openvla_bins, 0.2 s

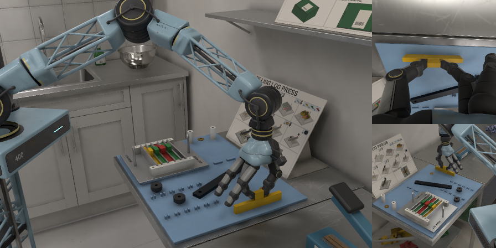R 218 200 1146, 1 93 35, -91 16 -38, 26, tips 0 -26 175, 30 119 162, 0 23 178, -30 119 161. Camera 1489, -4 -93 -37

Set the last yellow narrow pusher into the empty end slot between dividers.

128 128 128 128 128 128 18 128 129 128 128 123 132 128 128 128 128 123 132
